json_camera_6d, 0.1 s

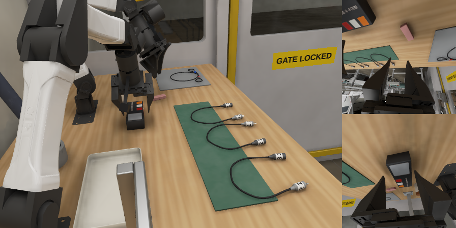R -110 -10 824, 3 64 77, -99 12 -6, 75. L -55 -148 961, 53 81 24, 33 -46 82, 40. Camera 1255, -6 -89 -45
{"right": {"position": [-0.110, -0.010, 0.824], "rotation": [0.134, 0.758, -0.638, -0.991, 0.122, -0.064], "gripper": 0.075}, "left": {"position": [-0.055, -0.148, 0.961], "rotation": [-0.780, 0.361, 0.512, 0.327, -0.462, 0.824], "gripper": 0.040}}

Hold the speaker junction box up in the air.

{"right": {"position": [-0.108, 0.005, 0.835], "rotation": [0.133, 0.756, -0.641, -0.991, 0.124, -0.060], "gripper": 0.075}, "left": {"position": [-0.055, -0.148, 0.961], "rotation": [-0.780, 0.361, 0.512, 0.327, -0.462, 0.824], "gripper": 0.040}}
